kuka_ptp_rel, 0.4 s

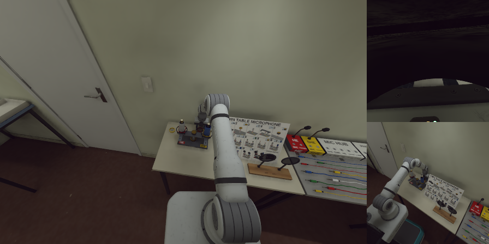R joints -1 69 71 0 40 10, 718 6 18, 1 0 -100, -16 -99 0, 50. Torso joints 597. Base. Camera 4 151 849, 69 0 -72, 1 -100 0

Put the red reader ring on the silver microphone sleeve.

PTP_REL {A1 -1.01, A2 -7.57, A3 5.21, A4 -0.02, A5 2.33, A6 1.03}
GRIP(40.5)
